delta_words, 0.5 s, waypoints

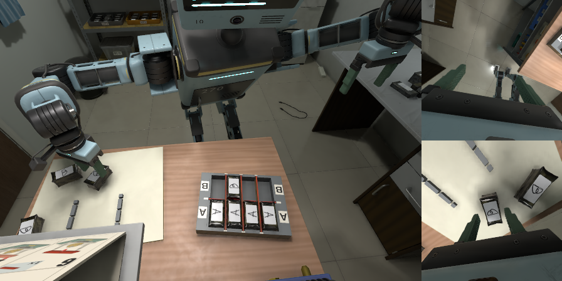R -356 529 343, 0 100 0, -94 0 33, 55. L 431 347 507, 0 100 0, -96 0 -29, 110. Base. Camera 595, 0 76 65, 100 0 0

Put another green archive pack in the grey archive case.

R left 1 down 19 tipaway 0 L tipaway 0 B500500500
